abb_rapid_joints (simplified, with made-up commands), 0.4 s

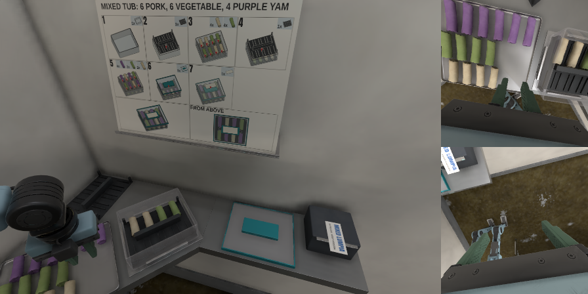R joints 9 113 9 134 105 -72 46, 328 -362 1023, 0 0 -100, 0 -100 0, 110. L joints 81 86 -77 133 72 -80 89, 331 395 903, 6 7 -100, 66 -75 -1, 28. Torso joints 455. Base. Head 14 35. Camera 170 21 1388, 80 20 -57, 24 -97 0
T_ROB_R: MoveAbsJ [8.7,113.4,9.4,134.4,104.5,-71.7,46.4], v10, fine, tool0;
T_ROB_R: g_MoveTo 110.0;
T_ROB_L: MoveAbsJ [80.9,86.4,-76.6,132.8,72.3,-79.8,89.5], v10, fine, tool0;
T_ROB_L: g_MoveTo 28.2;
Set_torso [454.7];
Set_base [0.0,0.0,0.0];
Set_head [13.9,35.0];

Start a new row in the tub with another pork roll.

T_ROB_R: MoveAbsJ [8.6,113.5,9.5,134.3,104.6,-71.6,46.4], v10, fine, tool0;
T_ROB_L: MoveAbsJ [73.6,95.5,-81.9,133.0,72.0,-67.4,82.5], v200, fine, tool0;
Set_base [0.0,-0.1,0.0];
